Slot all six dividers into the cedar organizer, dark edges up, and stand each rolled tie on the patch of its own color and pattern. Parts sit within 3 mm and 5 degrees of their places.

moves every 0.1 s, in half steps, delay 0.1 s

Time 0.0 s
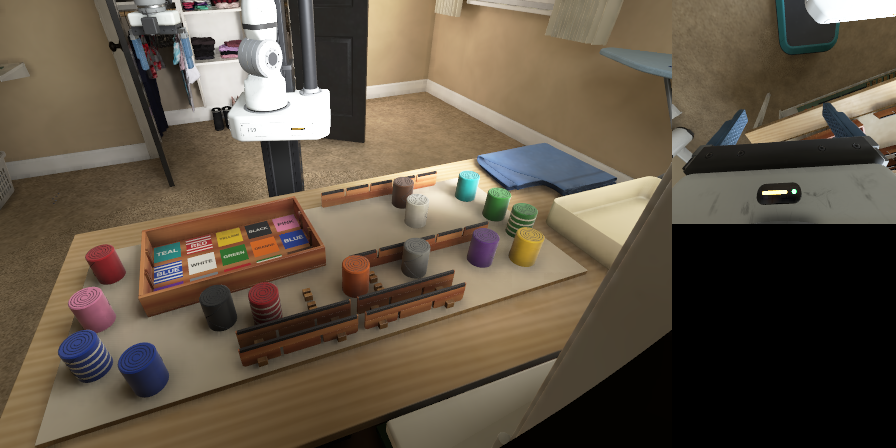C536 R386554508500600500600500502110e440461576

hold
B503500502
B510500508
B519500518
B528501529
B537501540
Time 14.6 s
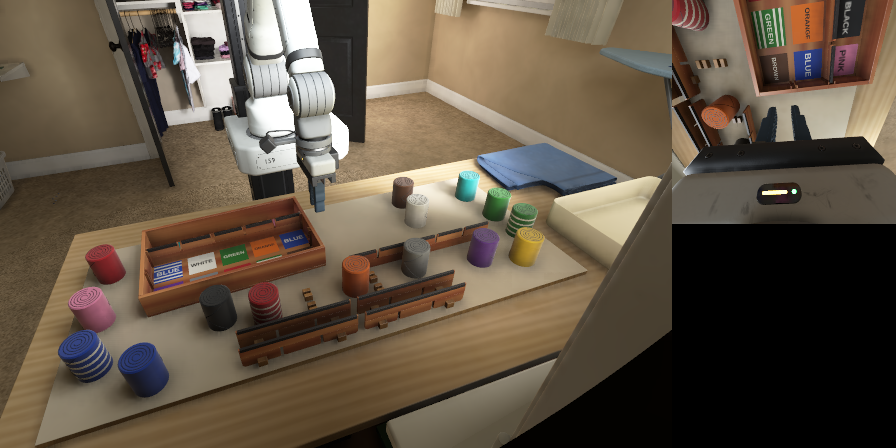C536 R491603411499600501465499594020e469475468

R616500492
R618502493499502497500
R616508492499502497500
R614514492
R613524491
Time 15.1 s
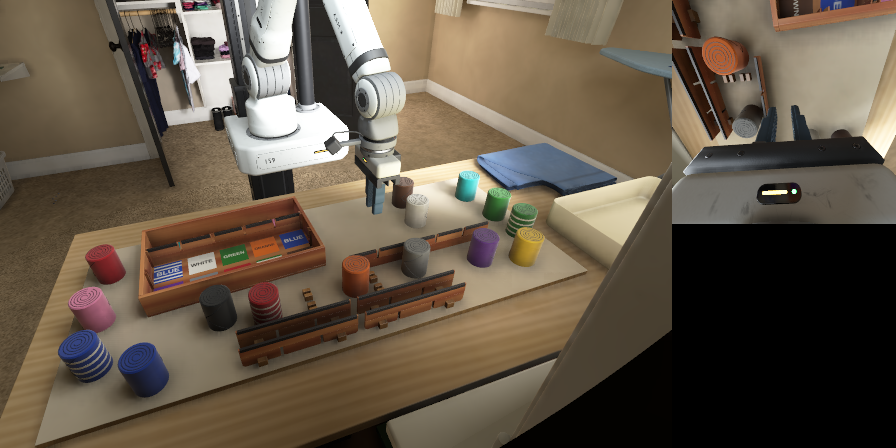C536 R521604408499600500466500594020e484481465

R601542494501502498500
R586558495
R556560497
R528552499
R508530501
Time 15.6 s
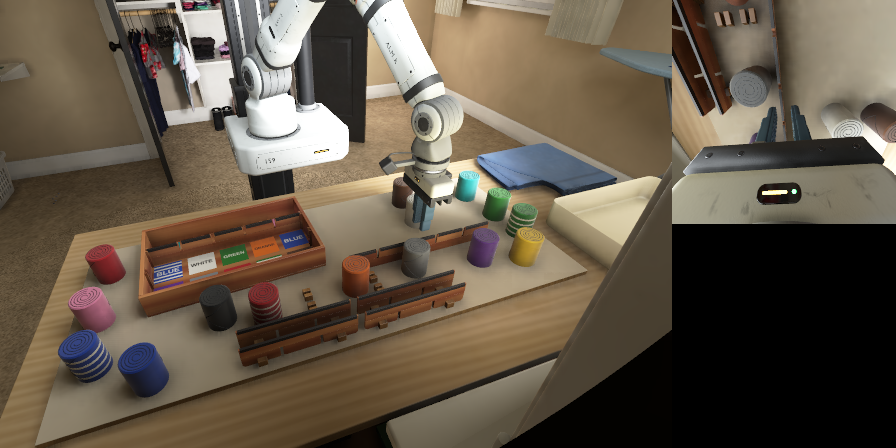C536 R544615407499600501467499594020e500494459

R500512500
hold
hold
hold
R501514498
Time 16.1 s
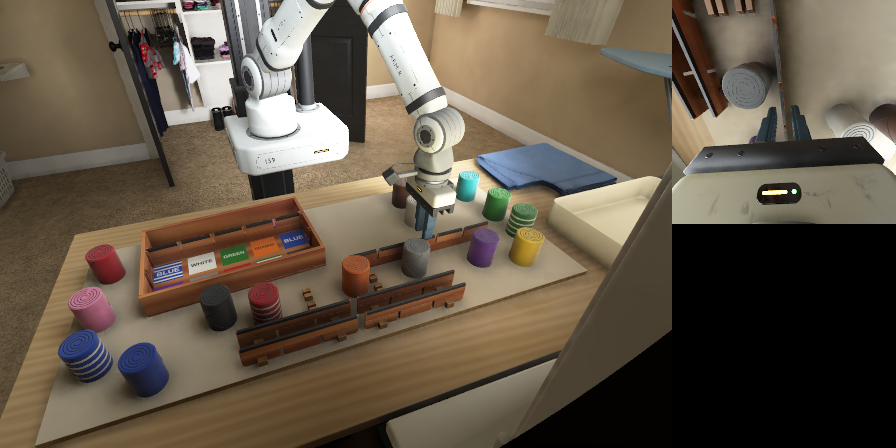C536 R545619407500600500467500594020e501496458

R499530497
R499538497
R499532497
R500522500
R500514500500500500480
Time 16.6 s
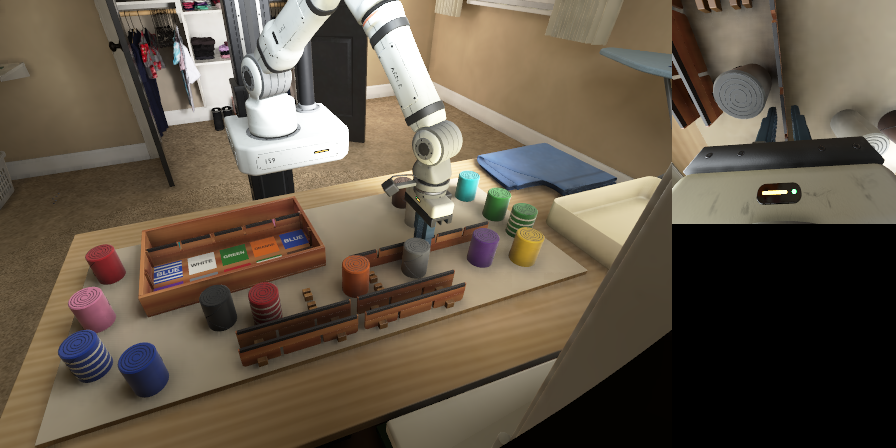C536 R545625406500600501467499594020e503500455

hold
R500504500
hold
hold
hold
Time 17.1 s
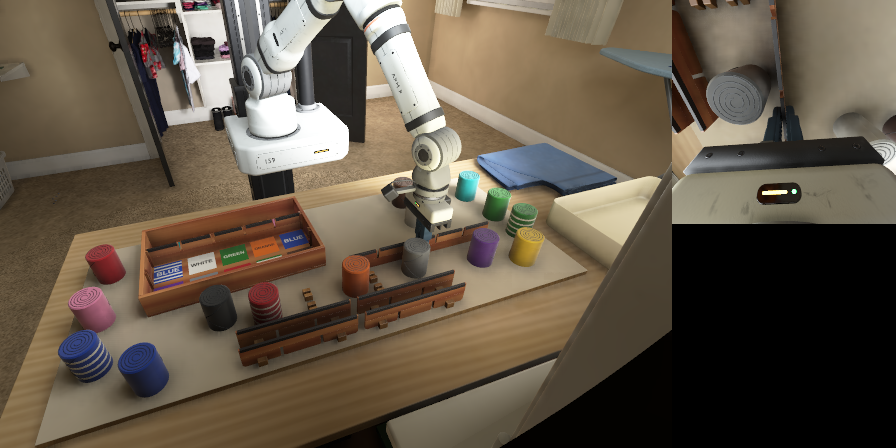C536 R545628406500600501467499594004e504501454

hold
hold
R500476500
R496450501
R477422499
R453412497
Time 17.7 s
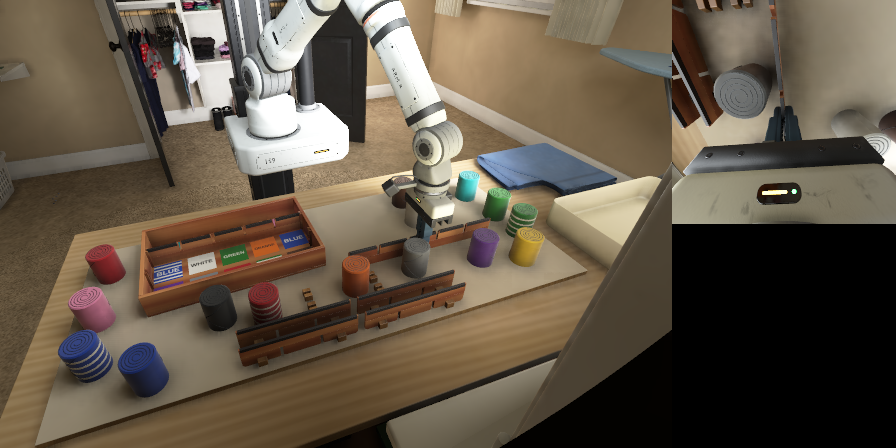C536 R545623406500600501467500594004e502498456

R424420494
R404438491500498500500
R391460491
R385474491
R383484491502498501500
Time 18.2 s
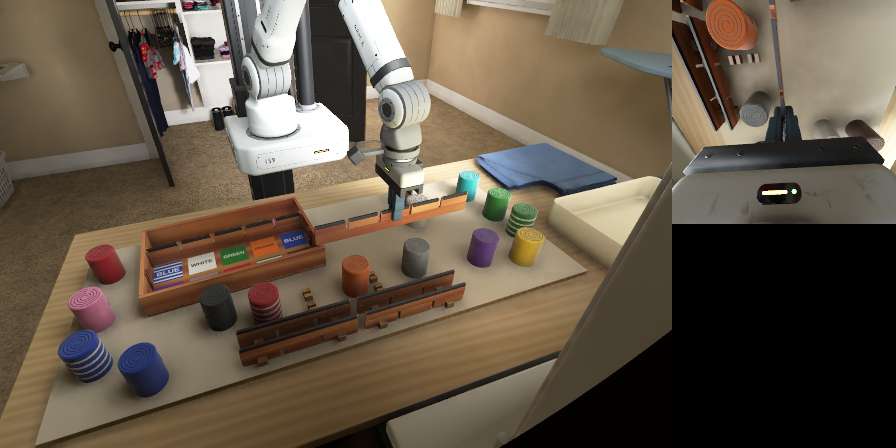C536 R526606404501600500466500594004e487484462

R382490488
R382494488500498500500
R381498490500498500500
R381500490
R381500490500498500500
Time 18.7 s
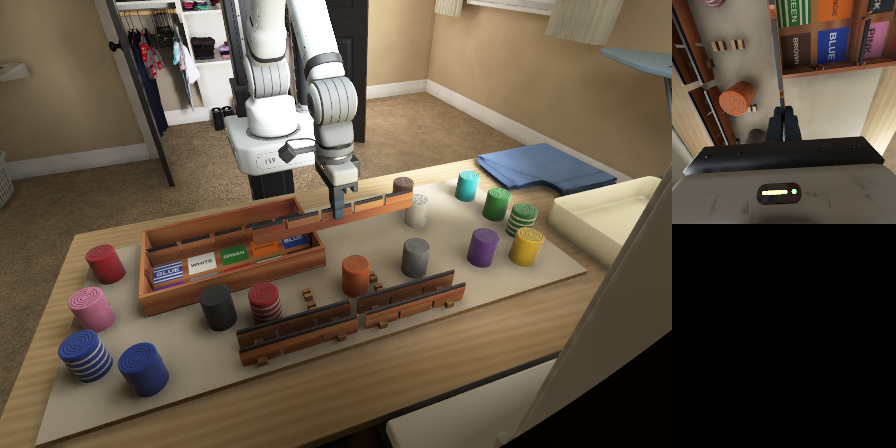C536 R495603402502600501465500594004e471478462

R383500491
R383498491500498500500
R383500491
R381502490499498502500
R386512489499498502500
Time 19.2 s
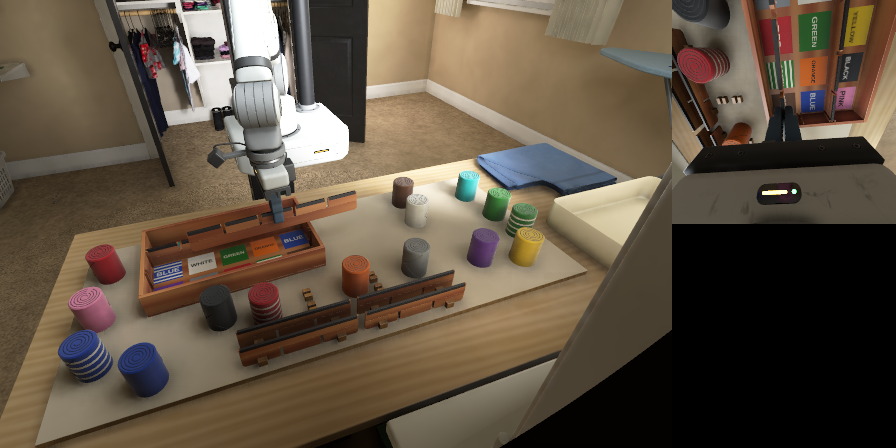C536 R465604400503600501463500593004e457476462

R396524491
R427536492
R459540497502498501500
R484528499
R494512500500500500500
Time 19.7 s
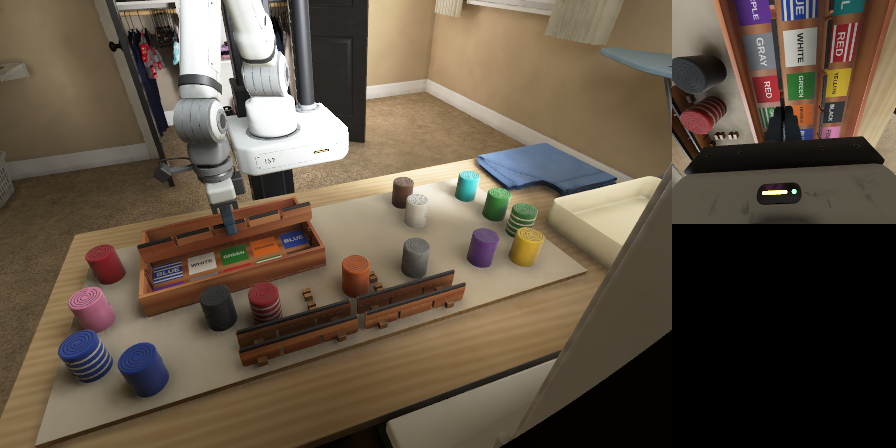C536 R443610398502600501462500593004e447479457

R500500500
hold
hold
hold
hold
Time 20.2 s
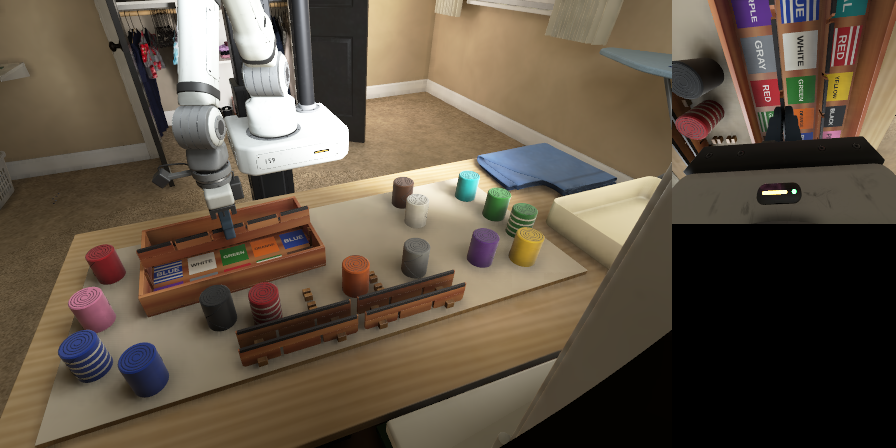C536 R442612398502600501462500593004e446480456

R500500500
R500504500
R498506499
R499510502
R498510499
R498510499
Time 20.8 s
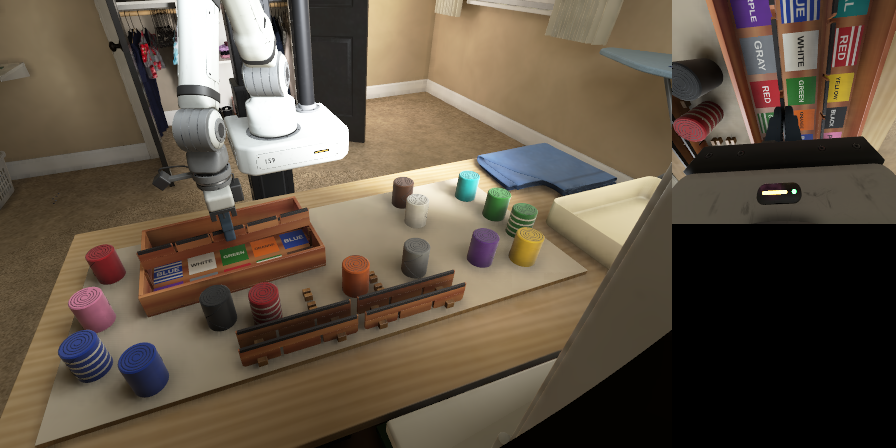C536 R442613398502600501462500593004e446481455

R496510499
R498510499
R500510500
R502510501497500501500
R502512501497500503500
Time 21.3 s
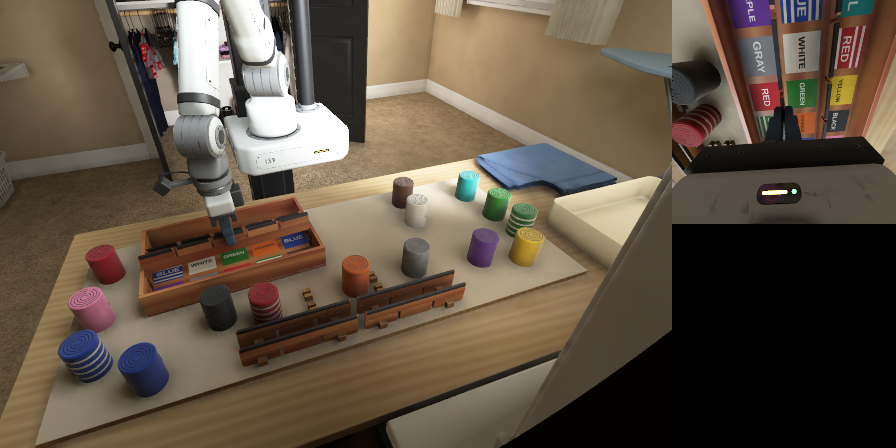C536 R442616398502600501462500593004e446482453

R501512503
R502512501499500502500
R500512500
R500512500
R499512502
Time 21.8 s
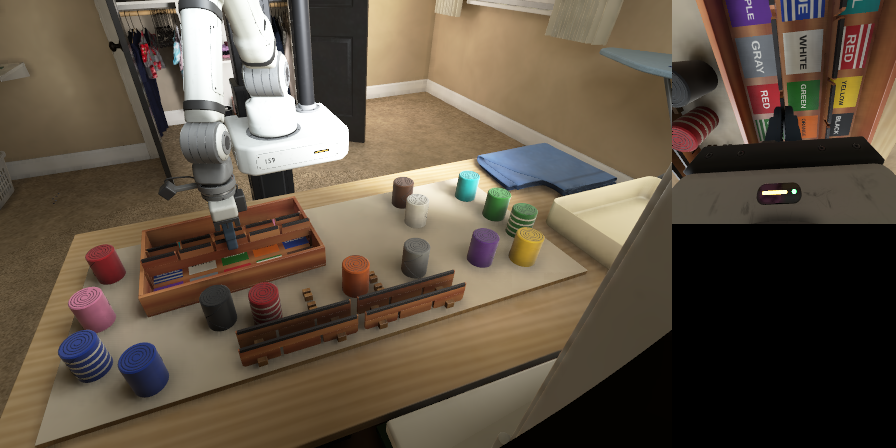C536 R442619398500600500462500593004e446484451

R499512502
R500512500
R500510500
R500510500
R499510502
